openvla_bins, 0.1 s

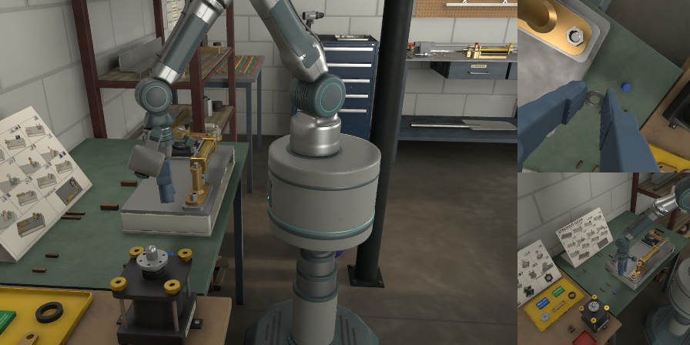R -224 60 1062, 6 95 31, 15 30 -94, 23. Base. Camera 1441, 0 -91 -41

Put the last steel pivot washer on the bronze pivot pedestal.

131 121 130 128 160 142 1 128 128 128
